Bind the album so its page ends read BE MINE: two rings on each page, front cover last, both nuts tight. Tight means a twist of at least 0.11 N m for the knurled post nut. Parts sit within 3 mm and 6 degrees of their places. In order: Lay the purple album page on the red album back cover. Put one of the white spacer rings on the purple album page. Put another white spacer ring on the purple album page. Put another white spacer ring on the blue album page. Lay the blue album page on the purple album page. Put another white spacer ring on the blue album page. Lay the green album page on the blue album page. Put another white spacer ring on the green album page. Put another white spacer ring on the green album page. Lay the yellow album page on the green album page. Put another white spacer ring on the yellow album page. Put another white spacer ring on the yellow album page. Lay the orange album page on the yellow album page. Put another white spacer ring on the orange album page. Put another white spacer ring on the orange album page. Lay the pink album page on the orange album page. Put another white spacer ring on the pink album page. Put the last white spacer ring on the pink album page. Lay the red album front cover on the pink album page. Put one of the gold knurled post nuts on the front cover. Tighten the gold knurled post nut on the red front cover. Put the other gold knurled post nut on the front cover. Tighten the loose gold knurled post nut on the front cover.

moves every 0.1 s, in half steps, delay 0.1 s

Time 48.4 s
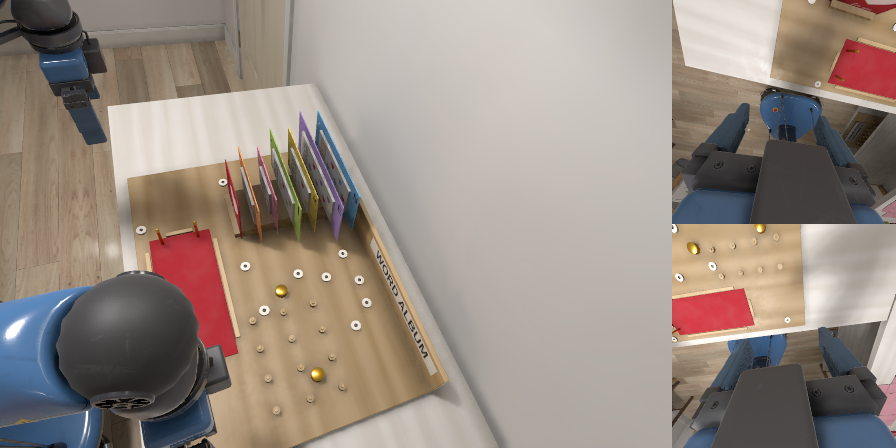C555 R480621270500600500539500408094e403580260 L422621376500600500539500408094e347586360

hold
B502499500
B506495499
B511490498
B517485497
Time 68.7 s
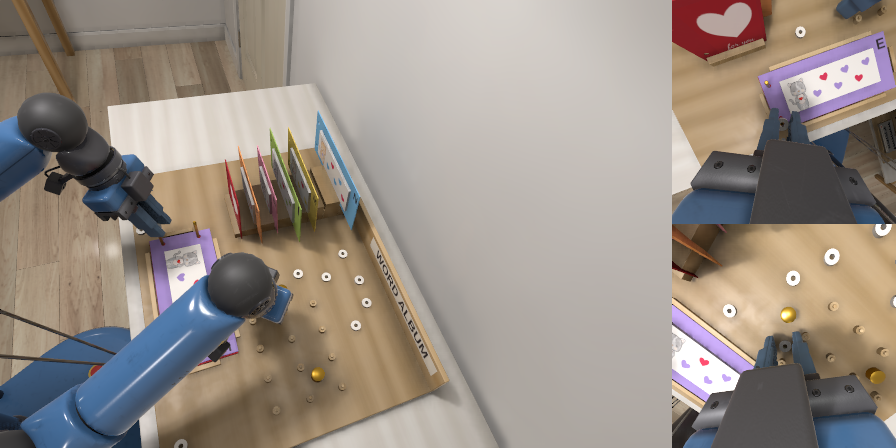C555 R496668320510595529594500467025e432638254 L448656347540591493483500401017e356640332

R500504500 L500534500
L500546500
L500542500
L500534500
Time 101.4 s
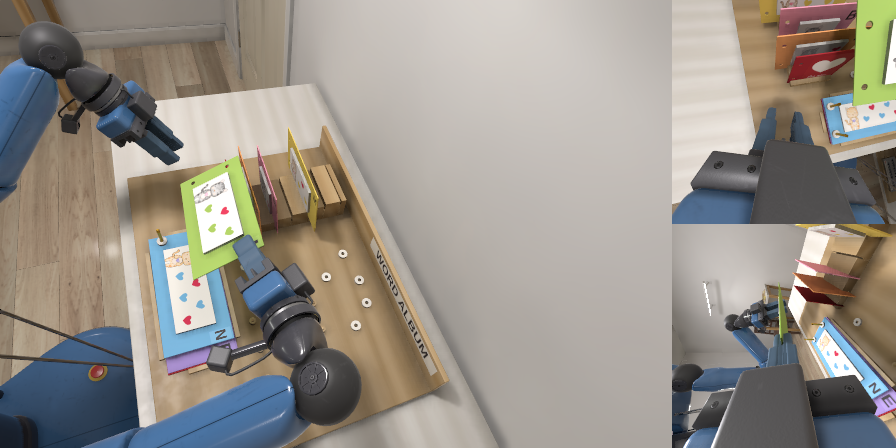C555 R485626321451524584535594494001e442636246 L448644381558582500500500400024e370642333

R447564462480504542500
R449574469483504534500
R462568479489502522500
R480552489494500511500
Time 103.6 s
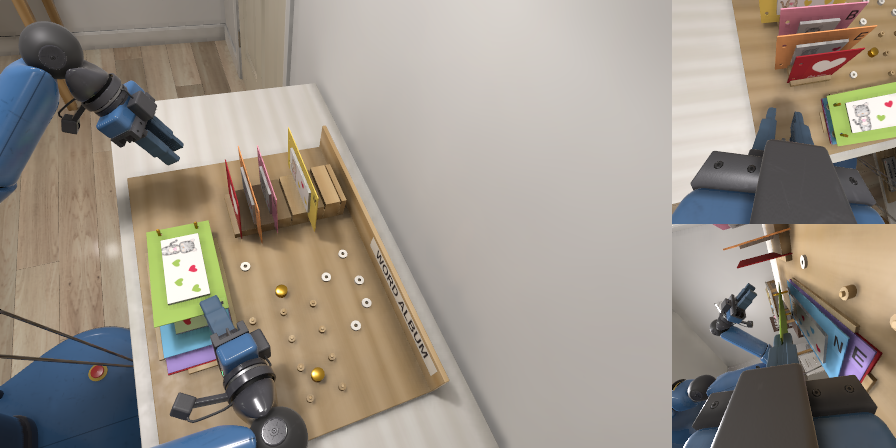C555 R474655314448520583506598481001e428640241 L448644381558582500500500400024e370642333

hold
hold
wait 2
R500500500500500500540
R500500500500500500540
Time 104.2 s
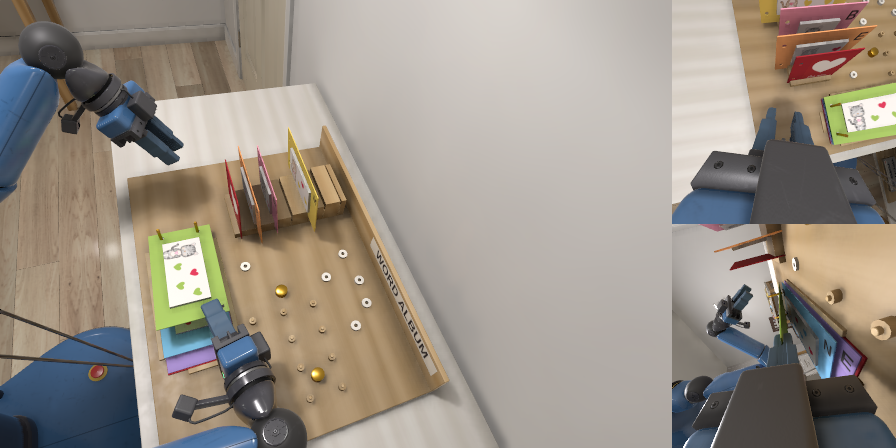C555 R474656314448520583506598481001e428640241 L448644381558582500500500400024e370642333

R500500500500500500540
R500500500500500500540
R500498500500500500538
hold
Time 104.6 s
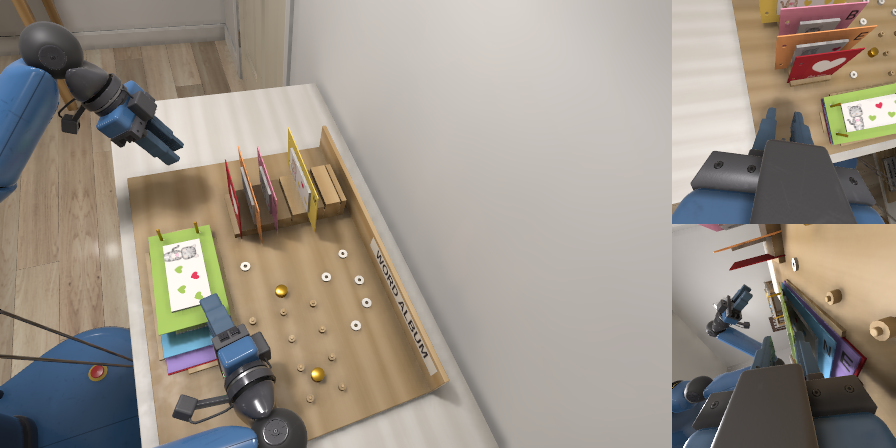C555 R474656314448520583506598481041e428640241 L448644381558582500500500400024e370642333

hold
R498500499
hold
hold
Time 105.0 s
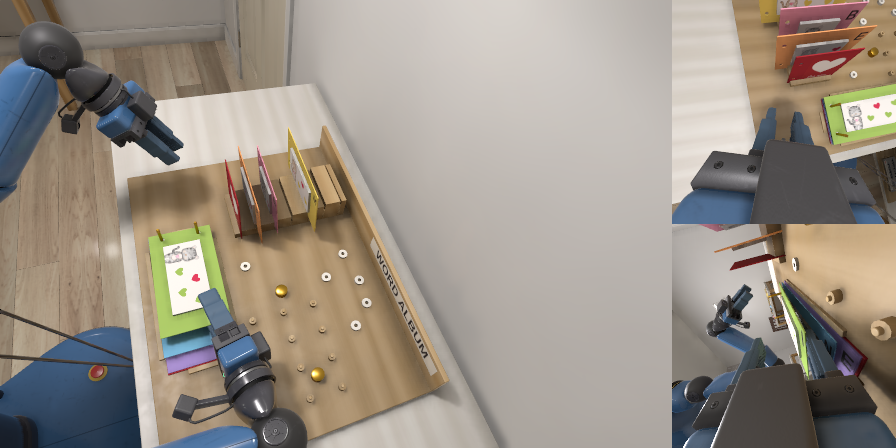C555 R474656314448520583507598481061e428640241 L448644381558582500500500400024e370642333

hold
hold
R506502483
R513498466
R515486459498500499500
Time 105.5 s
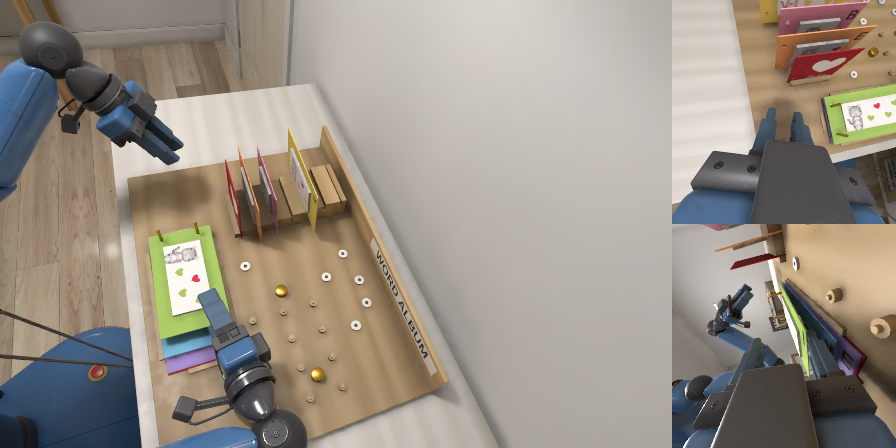C555 R474656312448519583506598481061e429640240 L448644381558582500500500400024e370642333

R515474467496498494500
R513484500483496480500
R509500532471496465464
R507512549467494460500
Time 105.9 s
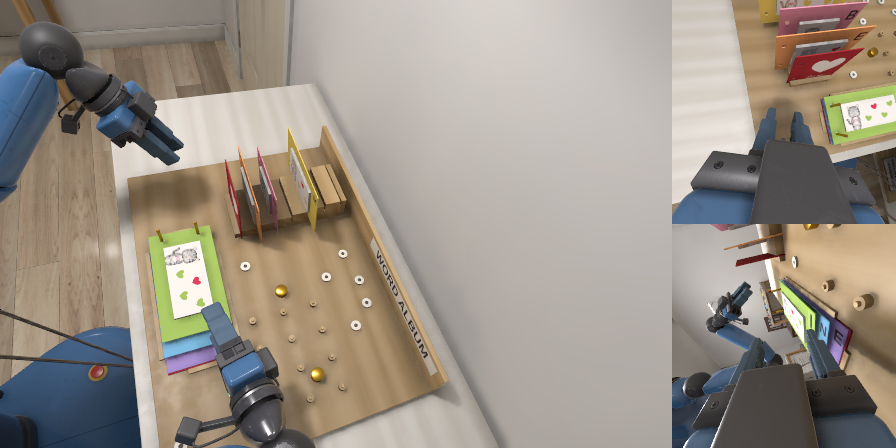C555 R478653308449532580517595472061e431640241 L448644381558582500500500400024e370642333

R507518551465494459500
R507518549465494459500
R510518547465494459500
R510516547465494459500
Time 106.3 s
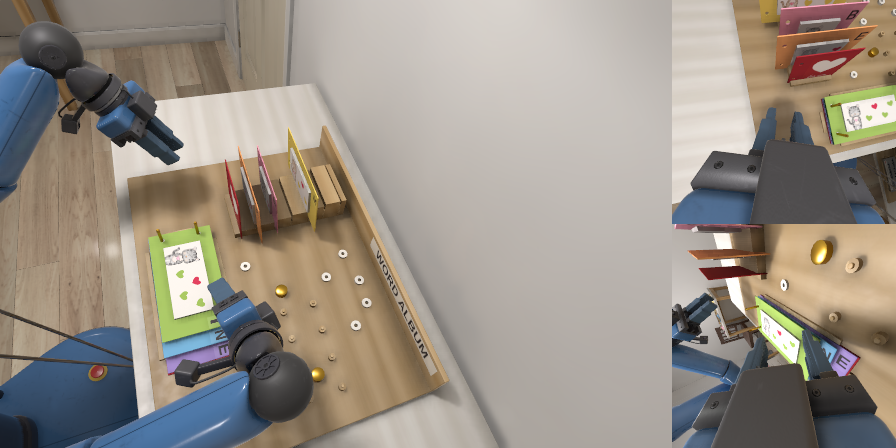C555 R479657320461567564546574451036e434639248 L448644381558582500500500400024e370642333

R512516548467494458500
R512514546467494458500
R512514546465494459500
R512512546465494459500
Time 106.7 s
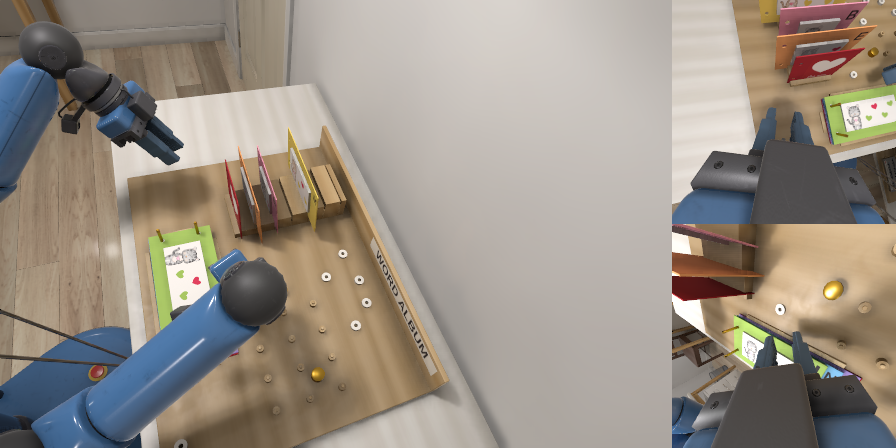C555 R482660330484590542568541438025e435636258 L448644381558582500500500400024e370642333

R513510544467496460500
R512506535471496465500
R508504526479496474500
R506502514490498486500
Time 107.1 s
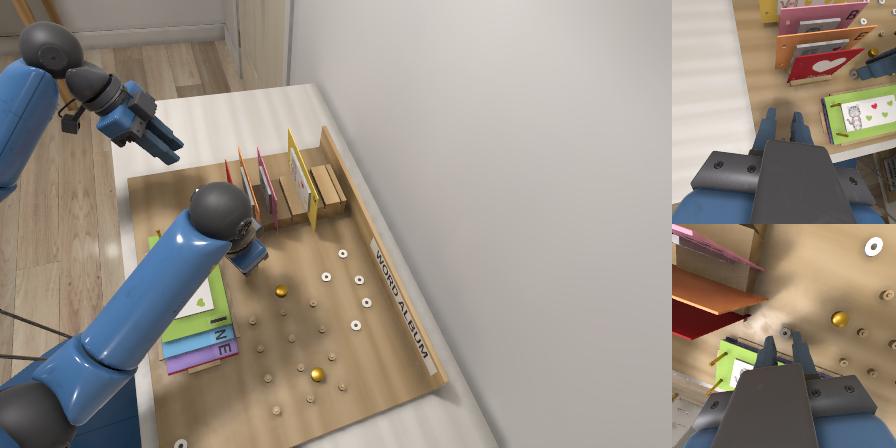C555 R484662339509598519577505436025e434633269 L448644381558582500500500400024e370642333

R503500505497500495500
hold
hold
hold
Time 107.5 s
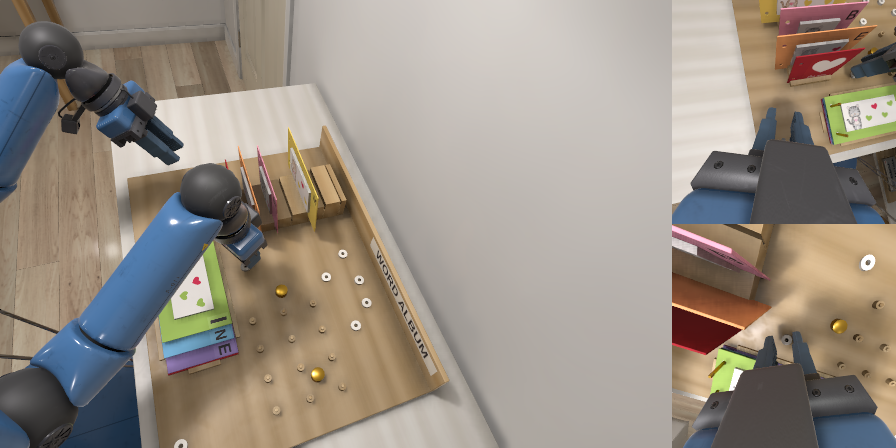C555 R485663341513598516577500436025e434632269 L448644381558582500500500400024e370642333

R501512498
R501524498
R501528498
R503524499
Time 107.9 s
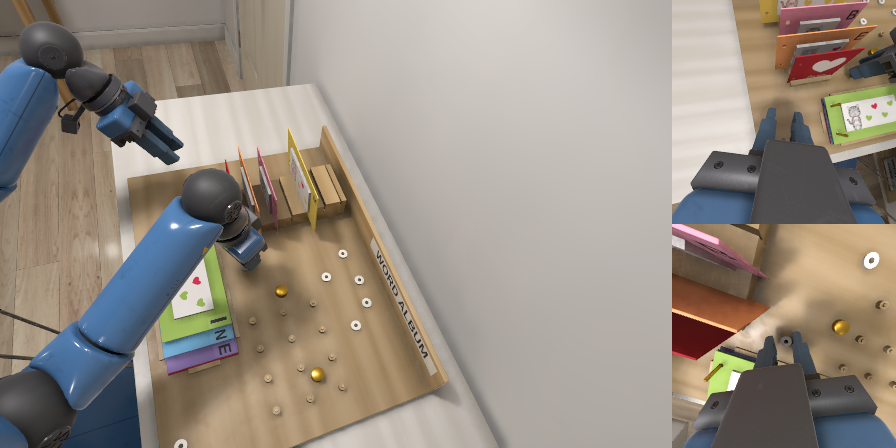C555 R485665340513598516577500436025e434633269 L448644381558582500500500400024e370642333

R501518498
R501510498
R500504500
hold
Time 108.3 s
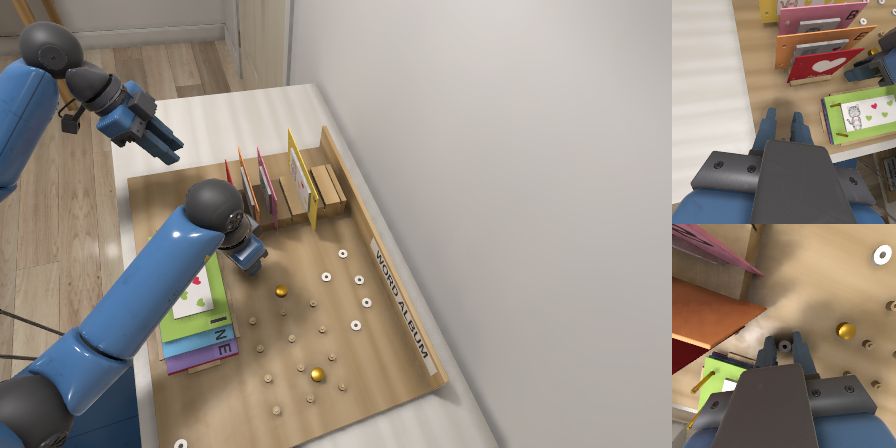C555 R485669340513598516577500436025e433633268 L448644381558582500500500400024e370642333

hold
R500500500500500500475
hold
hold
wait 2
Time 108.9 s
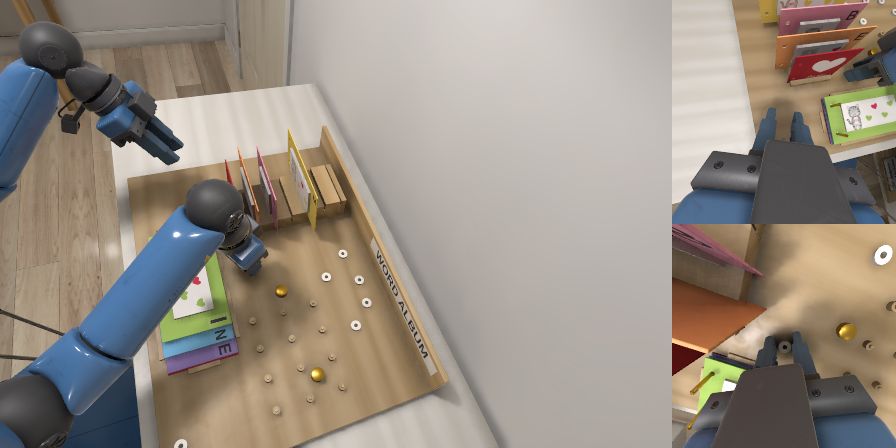C555 R485670340513598516577500436017e433633268 L448644381558582500500500400024e370642333

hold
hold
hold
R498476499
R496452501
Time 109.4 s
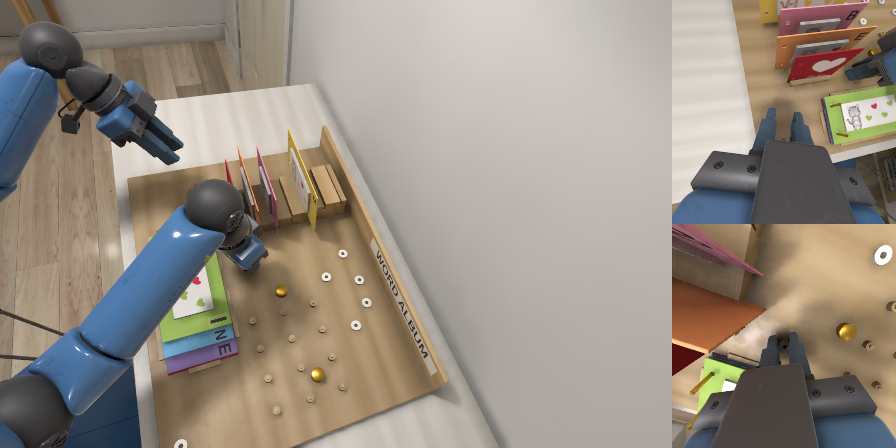C555 R485669340513598516577500436017e434633268 L448644381558582500500500400024e370642333

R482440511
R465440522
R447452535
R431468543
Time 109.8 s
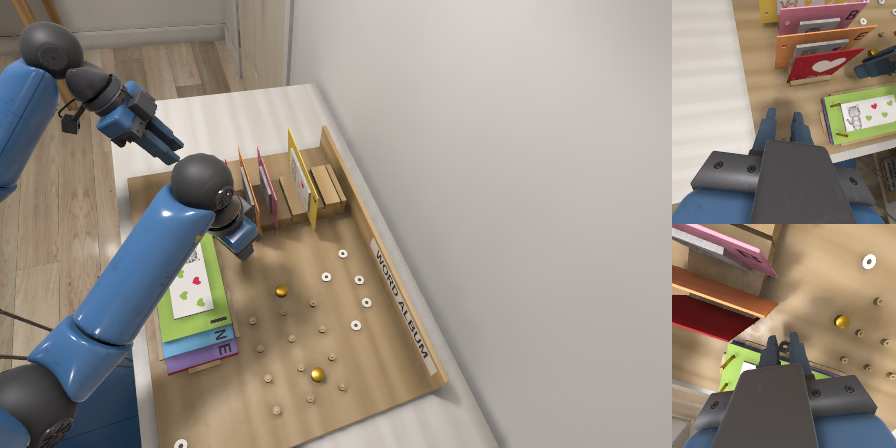C555 R480656344514598516577500436018e433631273 L448644381558582500500500400024e370642333

R426476546
R431482545
R449498534
R469512519
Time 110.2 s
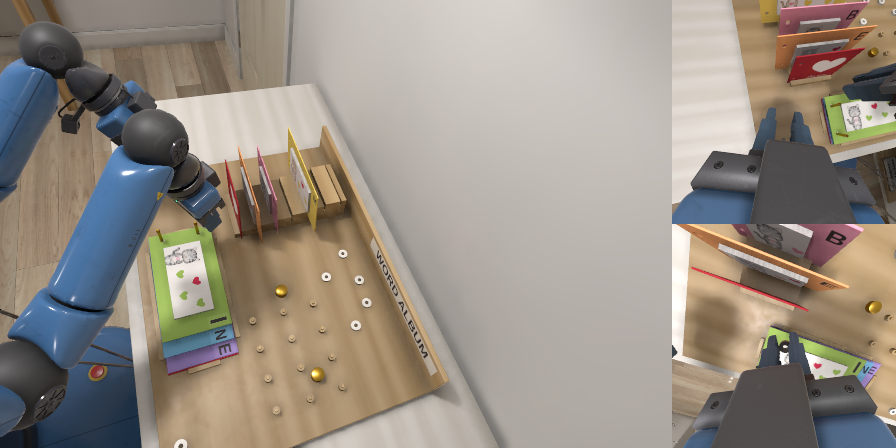C555 R464652354514598516577500436017e428630278 L448644381558582500500500400024e370642333

R487512508
hold
hold
hold
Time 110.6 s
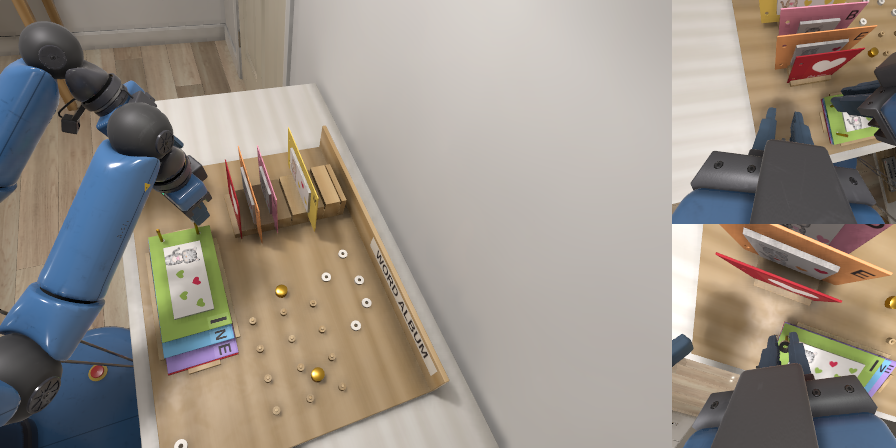C555 R462654355513598516577500436017e428630278 L448644381558582500500500400024e370642333

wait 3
R499504497
R497510495
R497510497
R499510497
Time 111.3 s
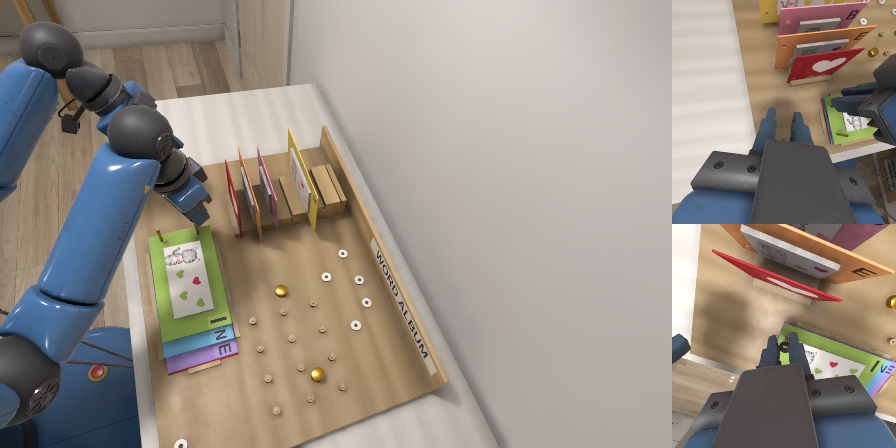C555 R461655355513598516577500436017e427631277 L448644381558582500500500400024e370642333

R501512498
R500516500
R500524500
R500530500
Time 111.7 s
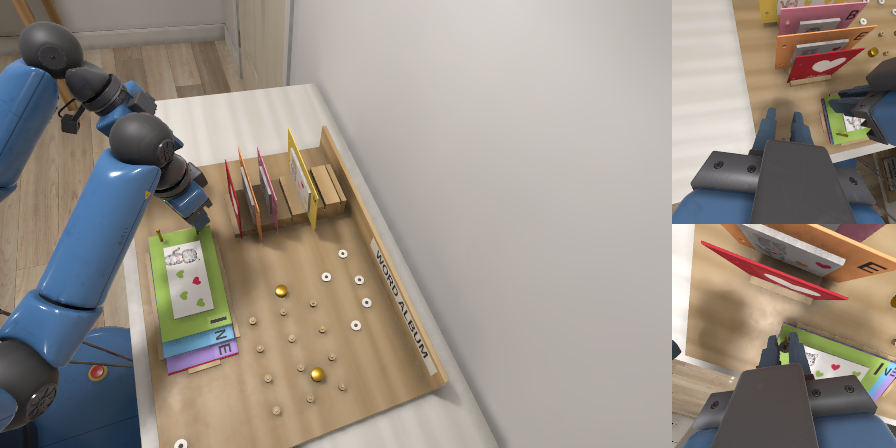C555 R461658355513598516577500436017e427631276 L448644381558582500500500400024e370642333

R500530500
R498526499
R498514499
hold
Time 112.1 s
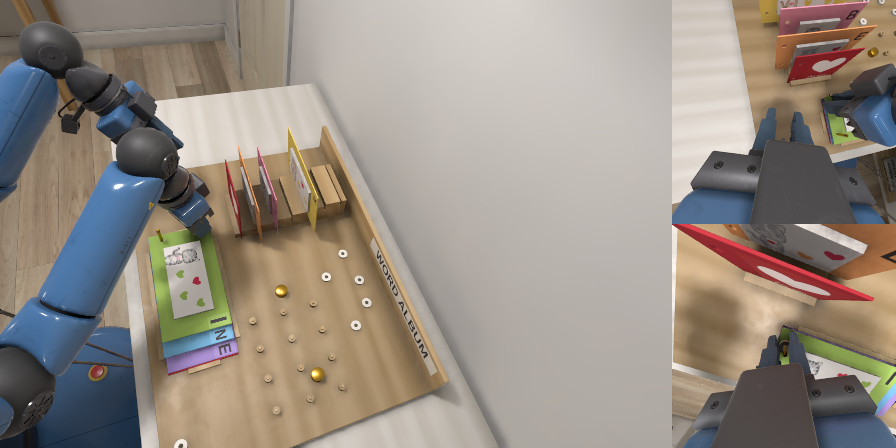C555 R461665355513598516577500436017e426632274 L448644381558582500500500400024e370642333

R500500500
hold
R500500500500500500510
R500498500500500500507
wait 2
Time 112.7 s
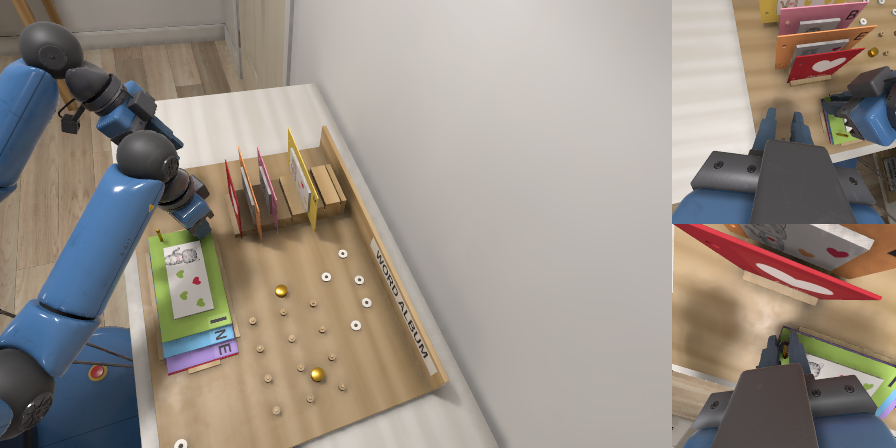C555 R461665355513598516577500436024e426632274 L448644381558582500500500400024e370642333

R500494500
R500468500
R501440498
R506418496503496499500
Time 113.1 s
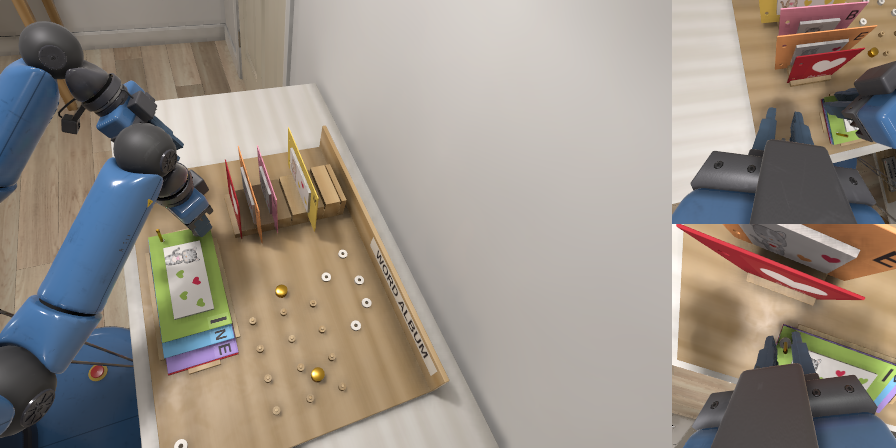C555 R461658355513598516577500436024e427631276 L448644381558582500500500400024e370642333

R516414488505492497500
R546450469503490499500
R574490448500488500500
R587514440501488498500
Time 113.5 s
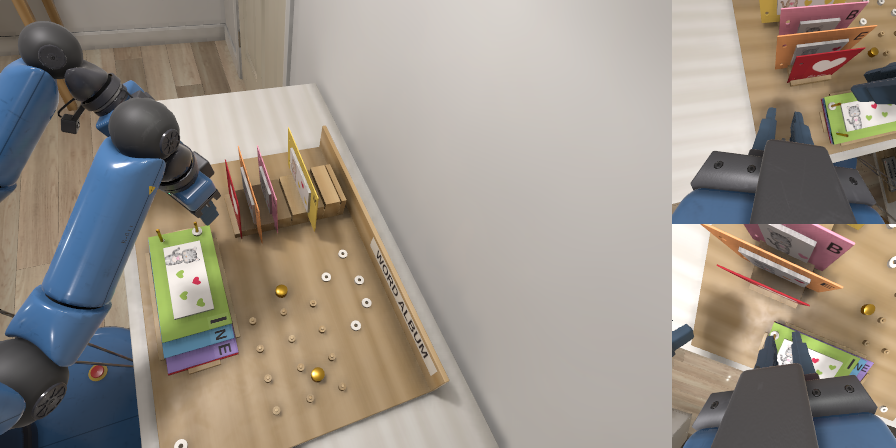C555 R471646348513597520582501442024e432630275 L448644381558582500500500400024e370642333

R589522440503488499500
R591526447503488499500
R593526461503488497500
R596526483503488497500
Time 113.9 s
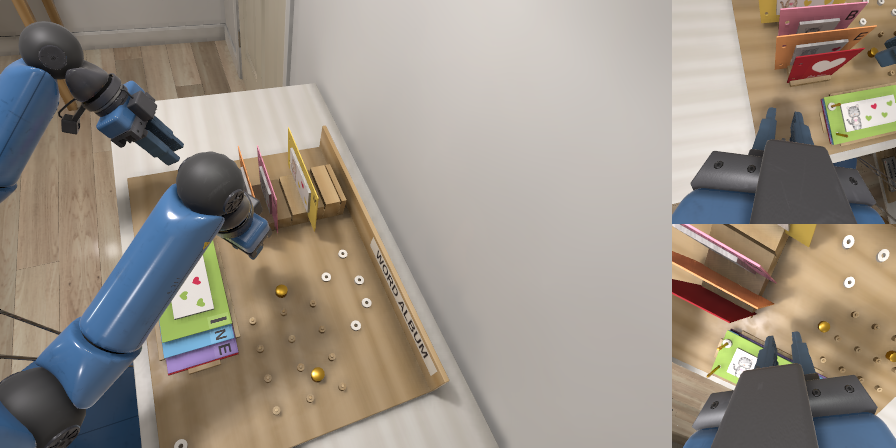C555 R489651337512597522586501449024e437632270 L448644381558582500500500400024e370642333

R599526505503488497500
R598526528503488497500
R595524543503488497500
R591522550503488497500
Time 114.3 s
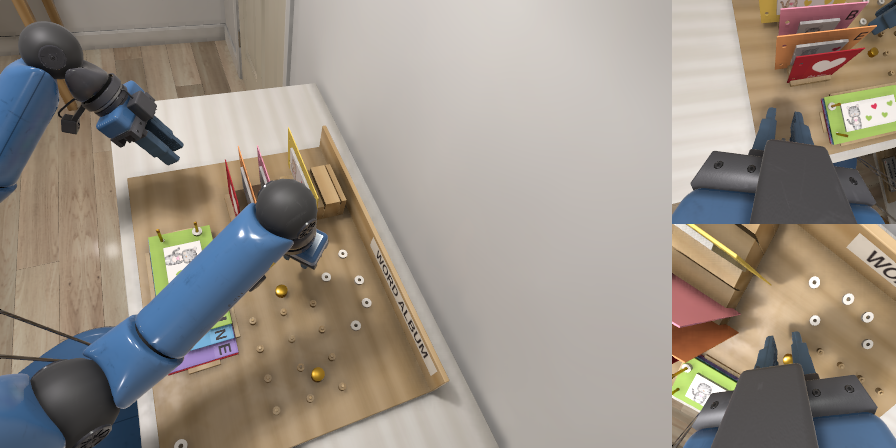C555 R513658341511596526591501459024e451624273 L448644381558582500500500400024e370642333

R586520553503490497500
R574516545503492497500
R556512535503492497500
R529506520
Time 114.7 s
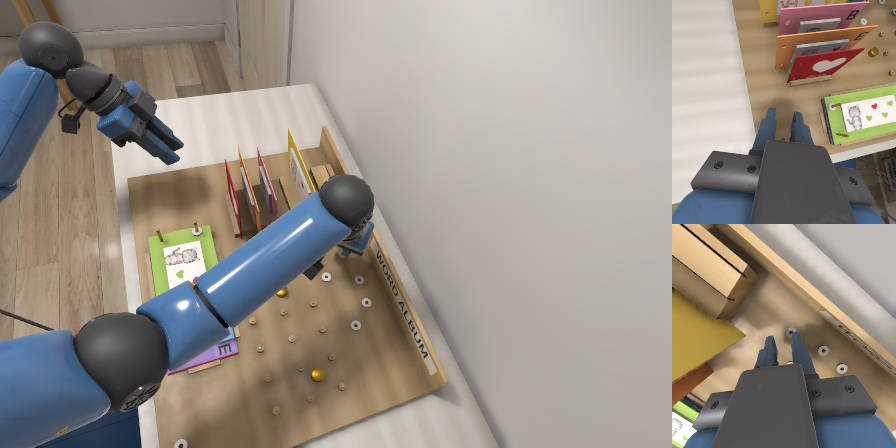C555 R530662351510595529594500466024e464610281 L448644381558582500500500400024e370642333

hold
hold
hold
hold
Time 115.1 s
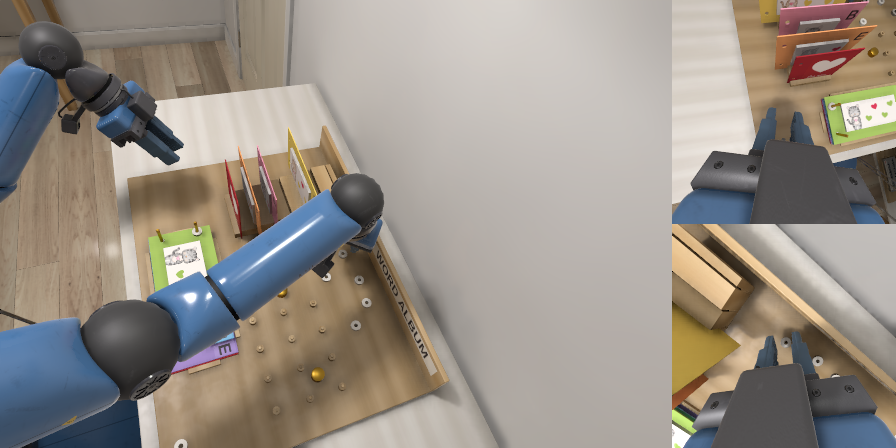C555 R531662351511595529594500466024e464609282 L448644381558582500500500400024e370642333

hold
hold
hold
R500512500
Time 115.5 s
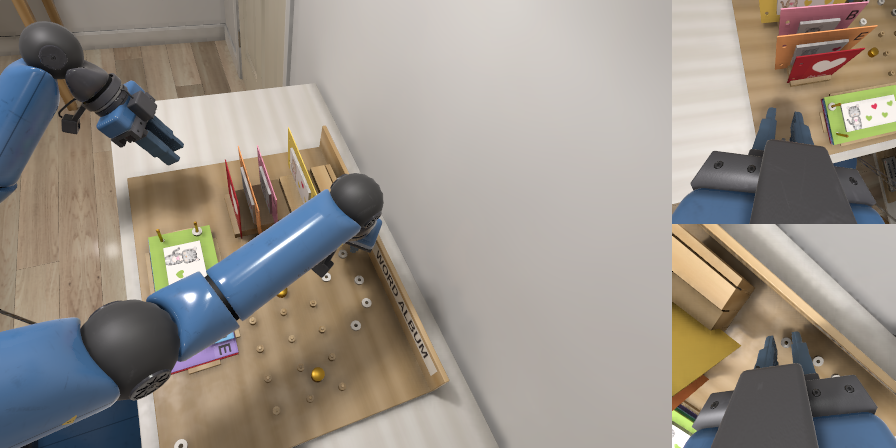C555 R531662352511595529594500466024e464609282 L448644381558582500500500400024e370642333

R500524500
R500526500
R500524500
R500516500
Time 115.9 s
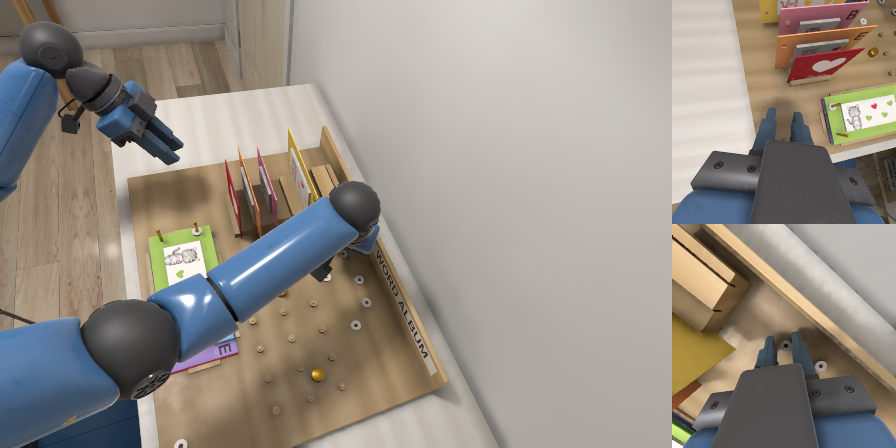C555 R531668352511595529594500466024e464609282 L448644381558582500500500400024e370642333

R500508500
R500504500
hold
R500500500500500500476
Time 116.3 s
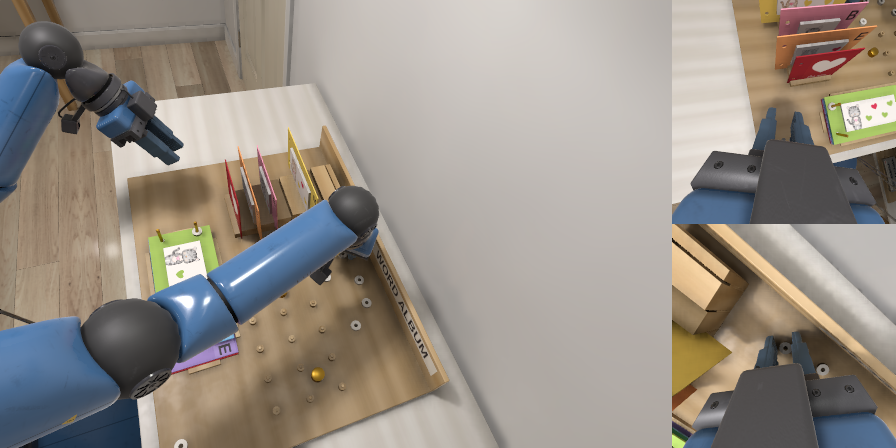C555 R531669352511595529594500466024e464608282 L448644381558582500500500400024e370642333

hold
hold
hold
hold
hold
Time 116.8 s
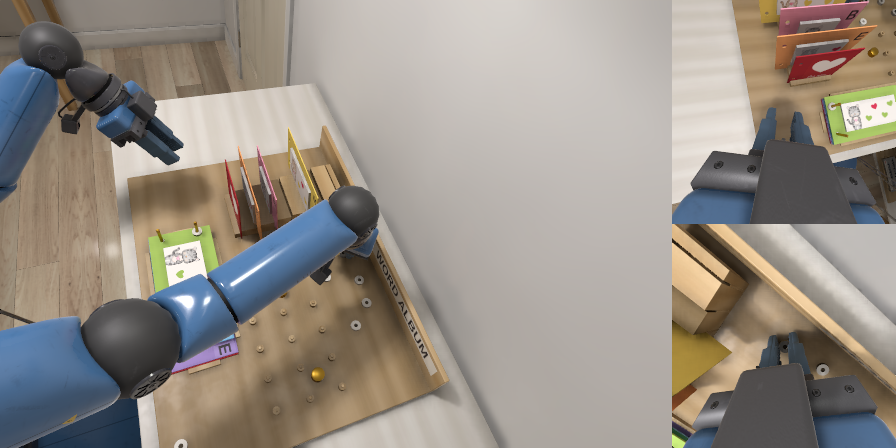C555 R531669352511595529594500466016e465608282 L448644381558582500500500400024e370642333

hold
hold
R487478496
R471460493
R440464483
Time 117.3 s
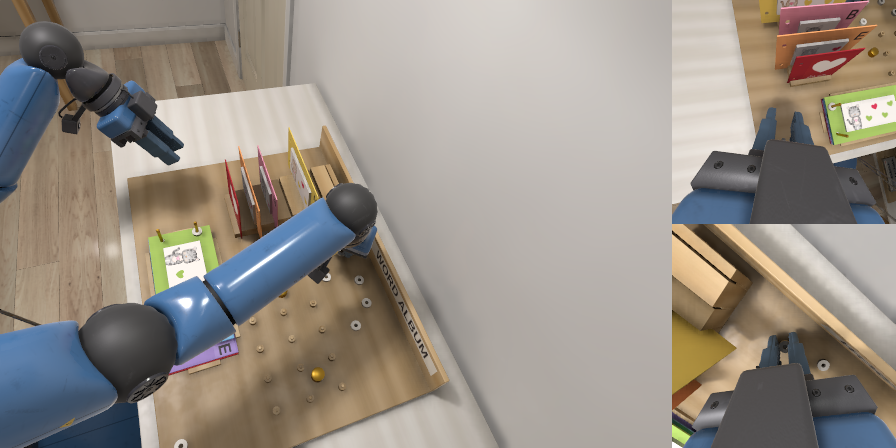C555 R528665351511595529594500466016e462612280 L449644381558582500500500400024e370642333

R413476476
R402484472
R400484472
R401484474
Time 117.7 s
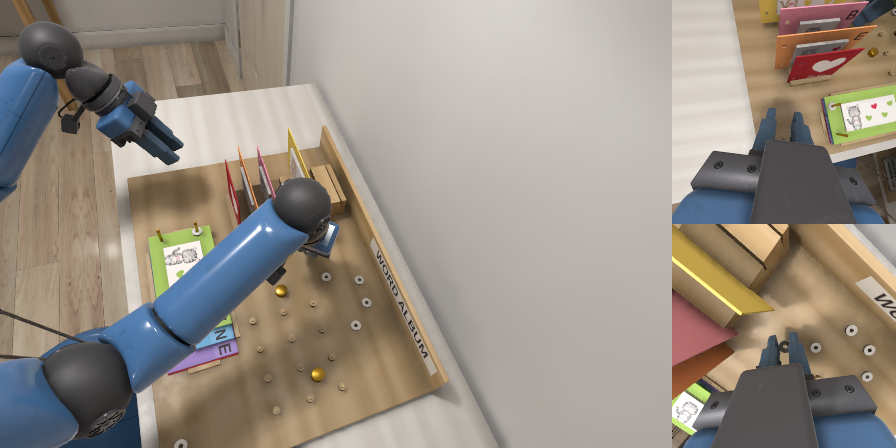C555 R508660345511595530594499466016e447626273 L448644381558582500500500400024e370642333

R399484480
R399484488
R398484496
R398484505
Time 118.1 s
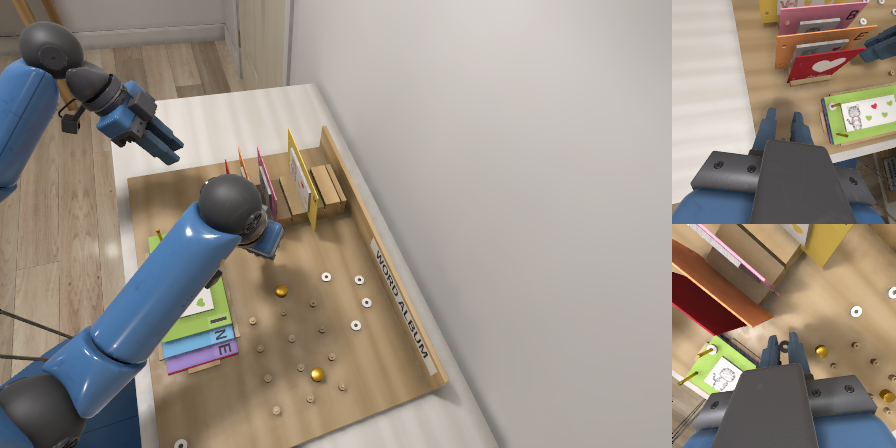C555 R485656342511595529594500466016e435633267 L448644381558582500500500400024e370642333

R399484514
R401484520
R400484522
R402484523
